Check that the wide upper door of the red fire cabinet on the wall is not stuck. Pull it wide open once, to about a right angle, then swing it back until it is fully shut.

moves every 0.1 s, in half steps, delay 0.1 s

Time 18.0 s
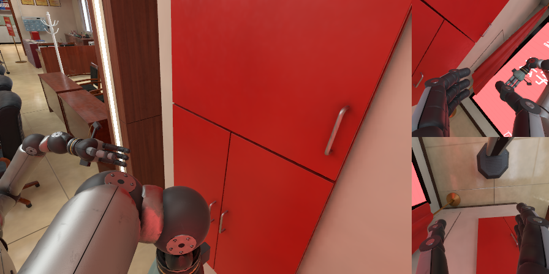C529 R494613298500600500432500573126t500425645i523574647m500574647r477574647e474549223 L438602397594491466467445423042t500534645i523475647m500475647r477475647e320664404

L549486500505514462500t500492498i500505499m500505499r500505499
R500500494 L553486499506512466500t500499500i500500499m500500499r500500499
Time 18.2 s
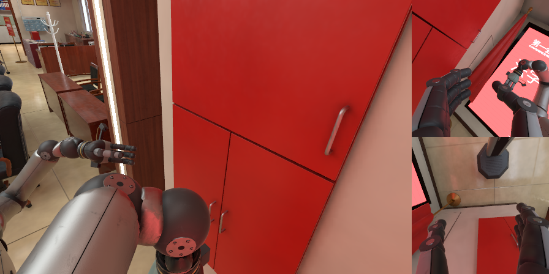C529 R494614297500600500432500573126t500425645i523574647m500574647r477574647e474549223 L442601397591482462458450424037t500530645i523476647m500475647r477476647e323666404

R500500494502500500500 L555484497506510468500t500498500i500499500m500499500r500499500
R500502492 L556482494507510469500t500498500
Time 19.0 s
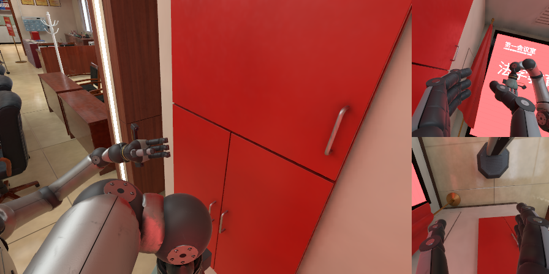C529 R495614296500600501432500573126t500425645i523574647m500574647r477574647e474550221 L469592394572456446434482427033t500526645i523475647m500475647r477476647e351668413

R499500494 L562476485512496489500e528414538
R499500496500500500500 L568474483510494491500e539414534
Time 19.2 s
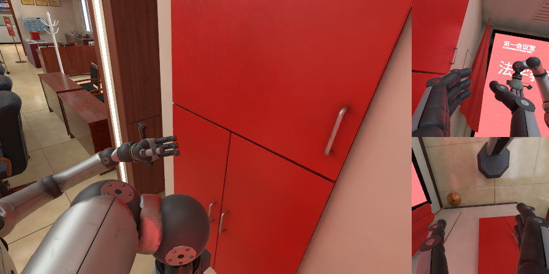C529 R495614296501600501433500574126t500425645i523574647m500574647r477574647e474550220 L476590392570455445434488426033t500526645i523475647m500475647r477476647e353658418

R499500496 L571476480511490493500e546416526
L573476478512488497500e548418519
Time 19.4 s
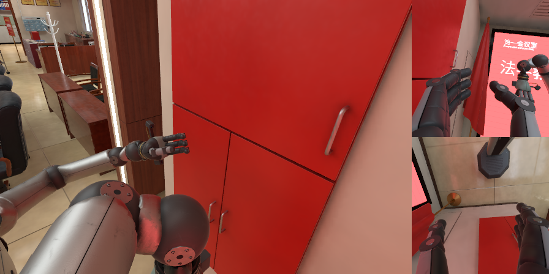C529 R495615296501600501432500574126t500425645i523574647m500574647r477574647e474550220 L484587391570455445436494424033t500526645i523475647m500475647r477476647e357649422

R499500496 L574474475510486500500e550422512
R499500494 L576472473508482500500e553420507
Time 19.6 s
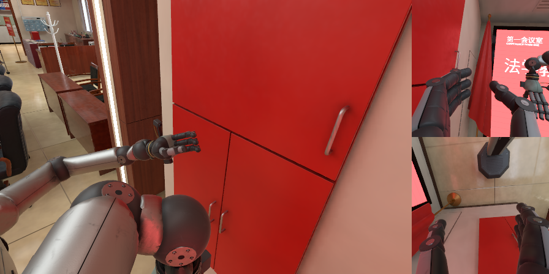C529 R495615296501600501432500574126t500425645i523574647m500574647r477574647e474550220 L492584388572456446439498421033t500526645i523475647m500475647r477476647e363640424

L575472471509480502500e554420501
L577470470509478504500e558422494
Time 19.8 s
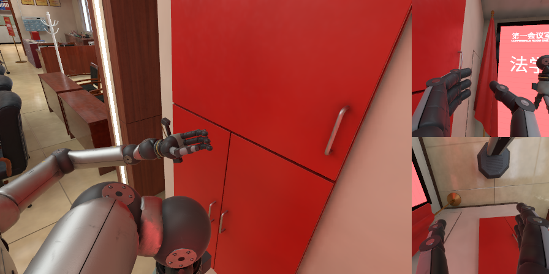C529 R495615295501600501432500574126t500425645i523574647m500574647r477574647e474550220 L503581385577459451446501416033t500526645i523475647m500475647r477476647e372626425

L581470468507476504500e561422487
L584472465506472507500e563426480
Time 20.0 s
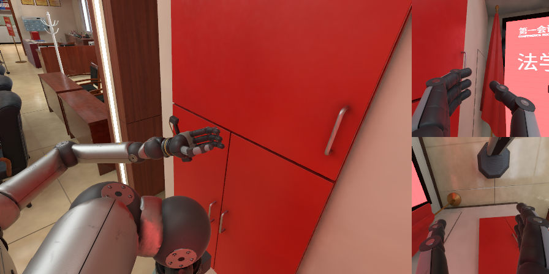C529 R495615295501600501432500574126t500425645i523574647m500574647r477574647e474550220 L510578383580461454452503412033t500526645i523475647m500475647r477476647e375622424

L586468464504468509500e567430473
L585470462503464512500e569426464
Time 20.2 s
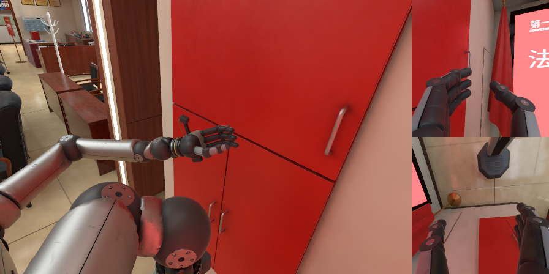C529 R495615295501600501432500574126t500425645i523574647m500574647r477574647e474550220 L520575380585464463461504408033t500526645i523475647m500475647r477476647e382613422

L586468458503462512500e574410451
L590468455501460512500e580396431
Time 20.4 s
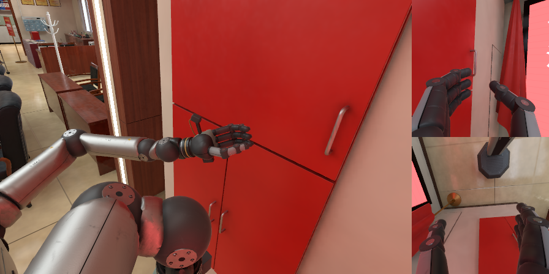C529 R495615295501600501432500574126t500425645i523574647m500574647r477574647e474550220 L532571375592469477478505403033t500526645i523475647m500475647r477476647e393600415

L592468454497458513500e584398413
L586468456495458512500e588424406
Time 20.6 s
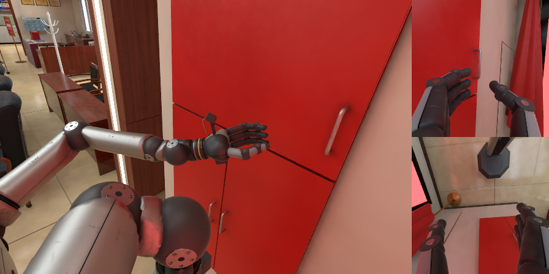C529 R495615295501600501432500574126t500425645i523574647m500574647r477574647e474550220 L540569372595472488489504401033t500526645i523475647m500475647r477476647e398594411

L578470458495458512500
L564478468494464510500
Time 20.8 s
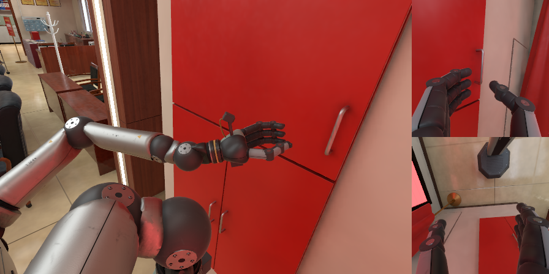C529 R495615295501600501432500574126t500425645i523574647m500574647r477574647e474550220 L552564367597476507508503400033t500526645i523475647m500475647r477476647e411583396

L548484476494472508500
L529490485494480508500
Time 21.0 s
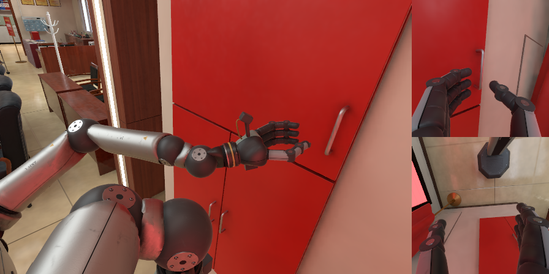C529 R495615295501600501432500574126t500425645i523574647m500574647r477574647e474550220 L559562364596479518518501402033t500526645i523475647m500475647r477476647e418581388

L514494490495488505500
L503498495
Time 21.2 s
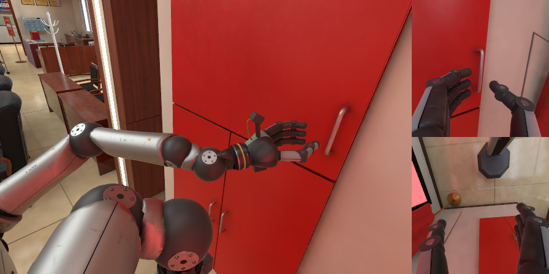C529 R495615295501600501432500574126t500425645i523574647m500574647r477574647e474550220 L561562363596481523523500403033t500526645i523475647m500475647r477476647e421581384

hold
L496500499500498500500
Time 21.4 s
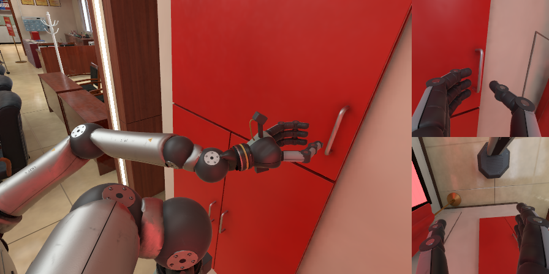C529 R495615295501600501432500574126t500425645i523574647m500574647r477574647e474550220 L561562363595481523524500403033t500526645i523475647m500475647r477476647e422581383

hold
hold
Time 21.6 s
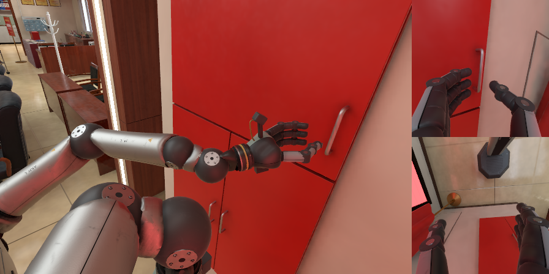C529 R495615295501600501432500574126t500425645i523574647m500574647r477574647e474550220 L561562363595481524524500403033t500526645i523475647m500475647r477476647e422581383

hold
hold
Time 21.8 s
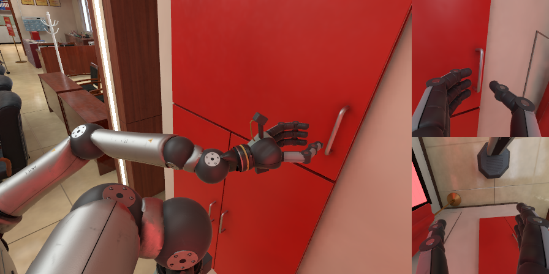C529 R495615295501600501432500574126t500425645i523574647m500574647r477574647e474550220 L561562363595481524524500403033t500526645i523475647m500475647r477476647e422581383

R492498502 L492496502
R492496500 L490496500
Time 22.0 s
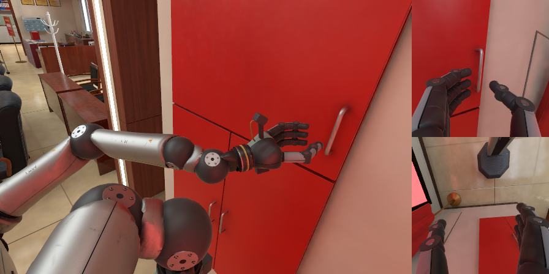C529 R495615295501600501432500574126t500425645i523574647m500574647r477574647e474550220 L561562363595481524524500403033t500526645i523475647m500475647r477476647e422581383

L492496500
R494498500
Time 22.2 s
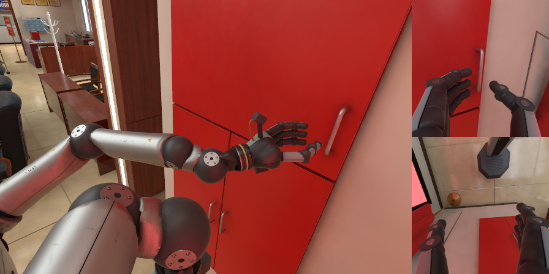C529 R495615295501600501432500574126t500425645i523574647m500574647r477574647e474550220 L560562363595481524524500403033t500526645i523475647m500475647r477476647e422581383

hold
hold
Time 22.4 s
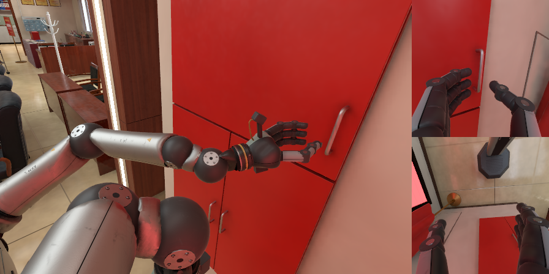C529 R494615295501600501432500574126t500425645i523574647m500574647r477574647e474550220 L561562363595481524524500403033t500526645i523475647m500475647r477476647e422581383

L502500501
R496498501 L511502503
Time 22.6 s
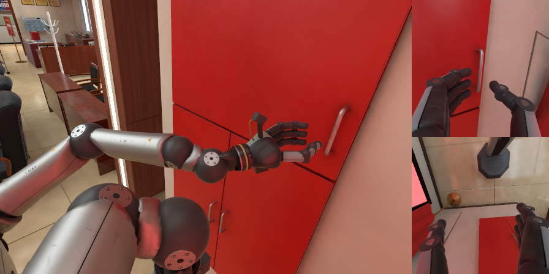C529 R494615295501600501432500574126t500425645i523574647m500574647r477574647e474550220 L561562363595481524524500403033t500526645i523475647m500475647r477476647e422581383

L526498506500502500500
L541492508
